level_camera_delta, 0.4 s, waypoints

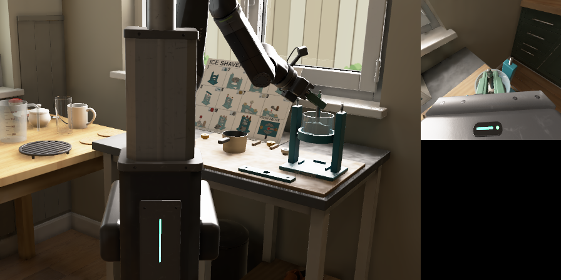R 326 286 1457, 80 56 21, 25 0 -97, 11. Base. Camera 505, 1 27 96, 100 -3 0

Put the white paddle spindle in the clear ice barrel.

R501502500500500500515 B500500500
